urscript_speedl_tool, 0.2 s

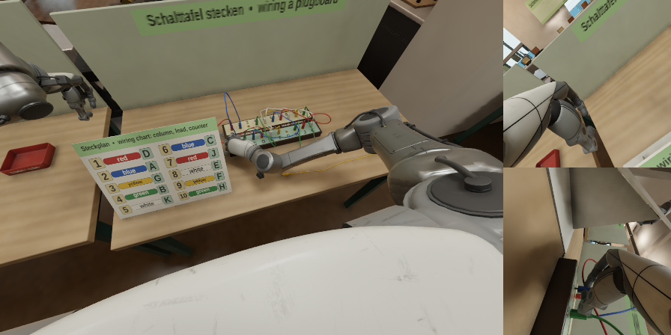R -69 639 524, -10 45 89, -98 -21 0, 0, tips 17 37 123, 19 59 123, 7 49 68, -11 47 60. L -478 398 435, -5 100 -1, 19 0 -98, 12, tips 16 -30 122, 18 -71 124, 7 -47 80, -11 -43 71. Base. Head -17 59. Camera 1499, 0 86 51, 100 0 0

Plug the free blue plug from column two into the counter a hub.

speedl(in_tool([0.027, -0.007, 0.014, 0.00, 0.00, 0.00]), a=5) # right
rq_move(255) # right
set_thumb([-0.005, 0.003, 0.000]) # right
set_index([0.000, 0.000, 0.000]) # right
set_middle([0.000, 0.000, 0.000]) # right
set_ring([0.000, 0.000, 0.000]) # right
speedl(in_tool([0.000, 0.000, 0.000, 0.00, 0.00, 0.00]), a=5) # left
rq_move(225) # left
set_thumb([0.000, 0.000, 0.000]) # left
set_index([0.000, 0.000, 0.000]) # left
set_middle([0.000, 0.000, 0.000]) # left
set_ring([0.000, 0.000, 0.000]) # left
set_base([0.000, 0.000, 0.00])
set_head([0.00, 0.00])
